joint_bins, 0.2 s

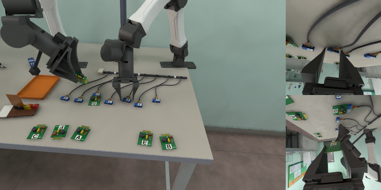R joints 7 9 97 61 41 -74, 399 -157 144, 7 77 -64, -100 6 -3, 44. L joints 49 24 102 33 112 43, 363 10 14, 51 0 -86, 3 100 2, 45. Camera 901 11 463, -77 9 -63, 8 100 4

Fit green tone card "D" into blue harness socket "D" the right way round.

128 128 128 128 128 128 115 128 126 123 138 127 127 154
